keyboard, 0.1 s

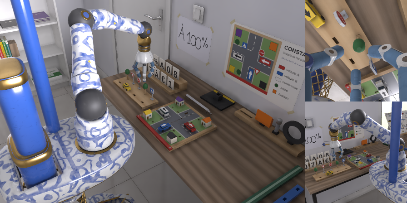R -40 705 1238, -1 100 0, 88 1 -47, 42, tips 0 -29 146, 25 15 147, -25 14 147. Base. Camera 827, 0 57 82, 100 0 0

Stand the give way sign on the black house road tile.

> a13 w18
